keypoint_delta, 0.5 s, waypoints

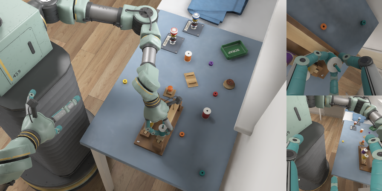R -268 838 477, 21 45 87, 83 39 -39, 142, tips 0 -82 147, 71 41 147, -71 41 147. L 78 1081 518, 28 92 -27, 66 -39 -64, 28, tips 0 19 146, 21 -12 146, -20 -12 146. Camera 1184, 0 85 53, 100 0 0

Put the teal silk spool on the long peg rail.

R500500500 L499487501507495493497502504t500505500i504498500m496498500
